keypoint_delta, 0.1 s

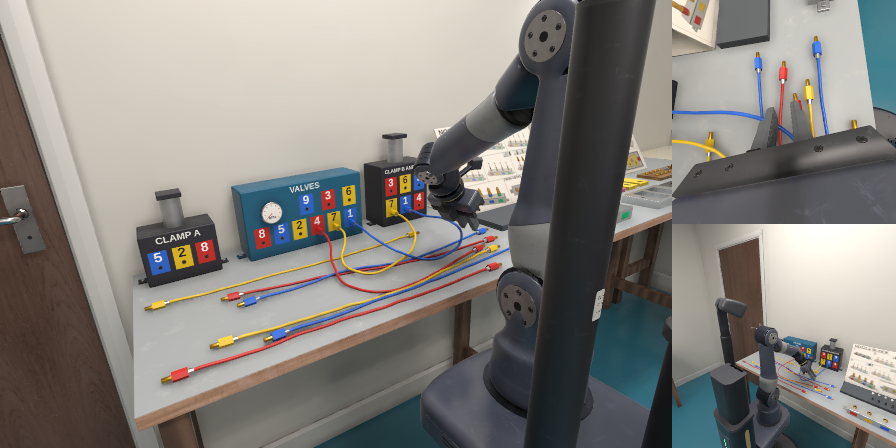R 299 324 867, 49 77 42, 64 0 -77, 21. Base. Camera 398, -2 33 94, 100 7 0

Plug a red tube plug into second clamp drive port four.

R515517499504500497502499495 B500500500
